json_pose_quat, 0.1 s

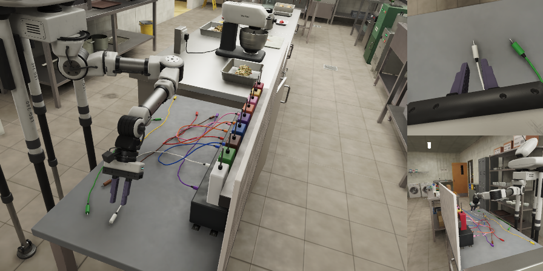R 614 -338 47, 8 -55 -83, -99 -12 -1, 23. Base. Camera 1002 -885 717, -22 81 -55, 95 31 9
{"arm": {"position": [0.614, -0.338, 0.047], "rotation": [0.186, 0.716, -0.636, 0.220], "gripper": 0.023}, "base": [0.000, 0.000, 0.000]}

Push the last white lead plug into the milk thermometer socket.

{"arm": {"position": [0.614, -0.345, 0.045], "rotation": [0.185, 0.717, -0.635, 0.220]}}
